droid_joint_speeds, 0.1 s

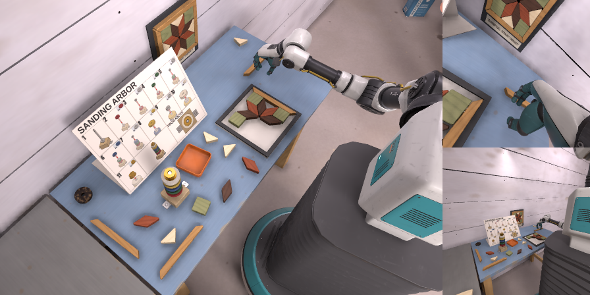R joints 9 36 93 27 -65 16, 489 -459 65, -1 0 -100, 97 -22 -1, 31, tips 15 24 124, 24 70 125, 6 70 125, -10 40 66, -22 39 59. Torso joints 390. Base. Camera 270 436 1051, 19 -44 -88, -90 -44 3

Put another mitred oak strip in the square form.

[0.48, 0.03, -0.77, 0.23, 0.19, -0.49, 0.67, 0.000, 0.000, 0.000, 0.000, 0.000, 0.000, 0.000, 0.000, 0.000, 0.000, 0.000, 0.000, 0.000, 0.000, 0.000, 0.000, 0.000, 0.000, 0.00]
